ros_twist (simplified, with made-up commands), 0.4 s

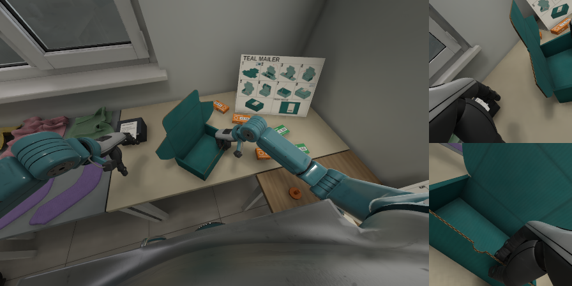R 462 -130 61, 0 0 -100, 78 63 0, 0, tips 15 38 124, 20 50 125, 4 52 125. L 418 213 188, -1 -5 -100, -98 20 0, 96, tips 16 12 123, 21 -106 124, 4 -106 125. Base. Head -13 56. Camera 123 -16 617, 55 -12 -83, -22 -98 0

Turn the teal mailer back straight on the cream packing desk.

right_twist: {linear: {x: -0.009, y: 0.044, z: -0.001}, angular: {x: 0.02, y: 0.00, z: -0.42}}
right_gripper: {position: 0.000}
right_thumb: {thumb_x: 0.000, thumb_y: 0.000, thumb_z: 0.000}
right_index: {index_x: 0.000, index_y: 0.000, index_z: 0.000}
right_middle: {middle_x: 0.000, middle_y: 0.000, middle_z: 0.000}
left_twist: {linear: {x: 0.000, y: 0.000, z: 0.000}, angular: {x: 0.00, y: 0.00, z: 0.00}}
left_gripper: {position: 0.096}
left_thumb: {thumb_x: 0.000, thumb_y: 0.000, thumb_z: 0.000}
left_index: {index_x: 0.000, index_y: 0.000, index_z: 0.000}
left_middle: {middle_x: 0.000, middle_y: 0.000, middle_z: 0.000}
cmd_vel: {linear: {x: 0.000, y: 0.000}, angular: {z: 0.000}}
head: {pan: 0.00, tilt: 0.00}
